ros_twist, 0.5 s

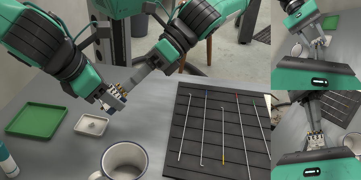R 535 -397 110, 10 56 -82, 98 -18 0, 54. L 548 -363 132, -15 -81 -57, -69 49 -53, 7. Camera 881 -590 447, -62 46 -63, 61 80 -2

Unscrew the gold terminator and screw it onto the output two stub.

right_twist: {linear: {x: 0.000, y: 0.000, z: 0.000}, angular: {x: 0.00, y: 0.00, z: 0.00}}
right_gripper: {position: 0.044}
left_twist: {linear: {x: -0.001, y: 0.000, z: 0.001}, angular: {x: -0.29, y: -1.67, z: -1.15}}
left_gripper: {position: 0.005}
